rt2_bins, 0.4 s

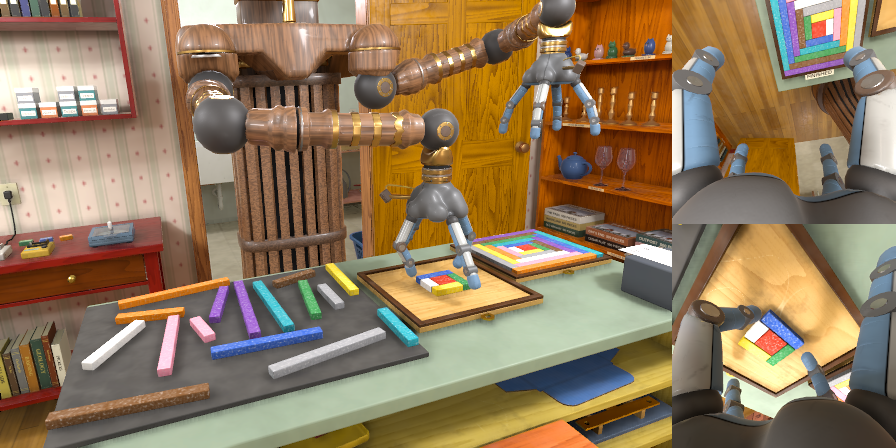R 625 142 49, 0 -1 -100, -4 100 -1, 91, tips 0 -56 179, 139 0 164, 0 55 179, -134 0 167. L 465 553 297, 0 0 -100, 57 -82 0, 195, tips 0 110 179, 110 0 179, 0 -110 179, -110 0 179. Camera 1461 -349 418, -91 30 -27, 32 95 -4

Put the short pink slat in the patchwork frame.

0 130 93 146 128 128 105 134 128 128 128 129 128 127 128 128 128 124 128 124 128 128 128 128 128 128 0 128 128 128 128 128 128 128 128 128 128 128 128
